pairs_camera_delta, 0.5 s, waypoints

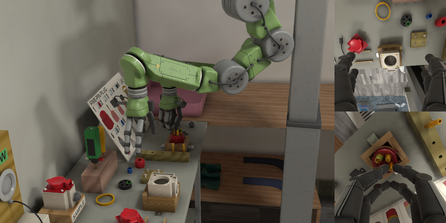R 16 66 1749, 4 93 37, -73 28 -63, 5, tips 18 -9 147, 18 12 148, -18 6 146, -18 -7 146. L -83 90 1328, 4 93 37, 29 -37 88, 126, tips 18 74 147, 18 -74 147, -18 -74 147, -18 74 147. Base. Camera 1582, -4 -93 -37

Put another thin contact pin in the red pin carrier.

R: position x=+0 y=+0 z=+0 grip=+14 thumb thumb_x=+0 thumb_y=-8 thumb_z=+0 index index_x=+0 index_y=+7 index_z=+0 middle middle_x=+0 middle_y=+9 middle_z=+0 ring ring_x=+0 ring_y=-9 ring_z=+0 | L: position x=+0 y=+0 z=+0 rotation rx=+0.1 ry=+0.0 rz=-0.1 | base forward=+0 left=+0 turn_left=+0.0
